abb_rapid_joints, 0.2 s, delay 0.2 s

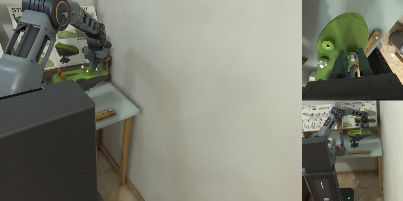R joints 52 40 79 0 61 5, 391 -429 215, -1 -1 -100, -84 -55 1, 24. Torso joints 555. Base. Camera -442 12 689, 57 -60 -57, -65 -75 14
MoveAbsJ [52.3,40.2,78.7,-0.5,61.0,4.8], vmax, fine, tool0;
g_MoveTo 24.1;
Set_torso [554.6];
Set_base [0.0,0.0,0.0];

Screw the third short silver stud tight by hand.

MoveAbsJ [52.4,40.5,78.3,-0.3,61.3,-48.3], vmax, fine, tool0;
